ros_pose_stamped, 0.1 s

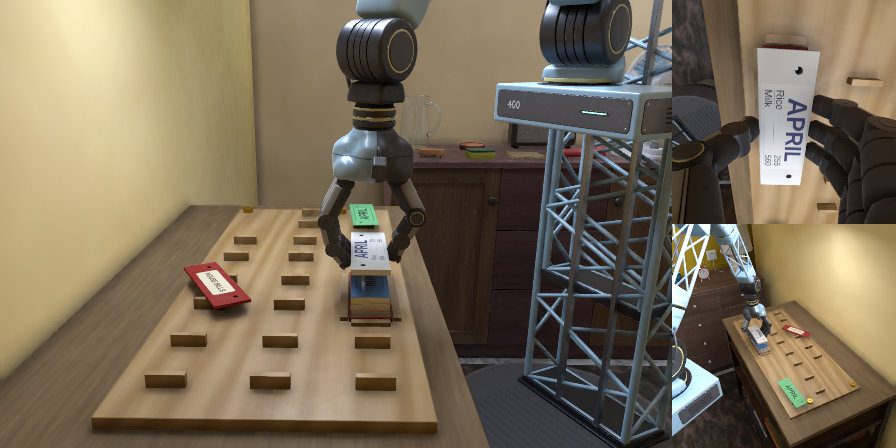R 636 177 95, 1 -2 -100, 90 -44 2, 49, tips 0 -37 176, 30 35 178, 0 35 178, -30 35 178. Base. Camera 1014 880 367, -40 -87 -28, -91 42 0
pose: {position: {x: 0.6361, y: 0.1775, z: 0.0951}, orientation: {x: 0.849, y: 0.528, z: 0.000, w: 0.011}}
gripper: {position: 0.0494}
thumb: {thumb_x: 0.0000, thumb_y: -0.0374, thumb_z: 0.1757}
index: {index_x: 0.0303, index_y: 0.0353, index_z: 0.1780}
middle: {middle_x: 0.0000, middle_y: 0.0353, middle_z: 0.1778}
ring: {ring_x: -0.0303, ring_y: 0.0352, ring_z: 0.1778}
base: {forward: 0.0000, left: 0.0000, turn_left: 0.000}

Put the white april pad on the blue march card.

pose: {position: {x: 0.6362, y: 0.1776, z: 0.0909}, orientation: {x: 0.849, y: 0.528, z: -0.001, w: 0.009}}
gripper: {position: 0.0345}
thumb: {thumb_x: 0.0000, thumb_y: -0.0299, thumb_z: 0.1739}
index: {index_x: 0.0303, index_y: 0.0308, index_z: 0.1772}
middle: {middle_x: 0.0000, middle_y: 0.0308, middle_z: 0.1771}
ring: {ring_x: -0.0303, ring_y: 0.0307, ring_z: 0.1771}
